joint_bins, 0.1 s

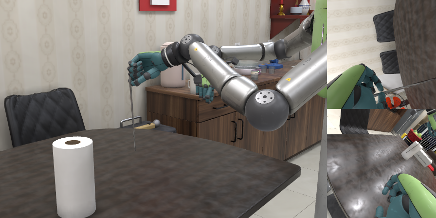R joints 30 67 -37 101 102 -69 -62, 450 -318 167, 0 1 -100, 18 98 1, 16, tips 17 25 106, 17 69 107, 6 43 74, -10 40 66, -21 39 59. L joints 52 31 -49 104 17 -64 -23, 679 142 320, 73 43 -53, -51 86 -1, 0, tips 17 -36 107, 19 -53 108, 6 -44 70, -10 -41 62, -21 -40 56. Camera 403 1283 522, 14 -96 -23, -99 -15 0

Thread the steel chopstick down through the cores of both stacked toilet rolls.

128 128 128 128 128 128 128 42 128 128 128 128 128 128 128 128 128 128 128 128 128 128 128 136 131 133 124 141 126 122 0 128 128 128 128 128 128 128 128 128 128 128 128 128 128 128
